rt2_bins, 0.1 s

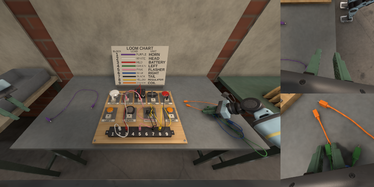R 546 -439 22, 41 50 -76, 78 -63 0, 19. L 389 469 233, -6 -29 -96, -97 26 -1, 28. Base. Head 0 45. Camera 182 0 544, 71 0 -70, 0 -100 0

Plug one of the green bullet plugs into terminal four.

0 128 128 128 128 128 128 255 128 128 128 128 128 128 191 128 128 128 128 128
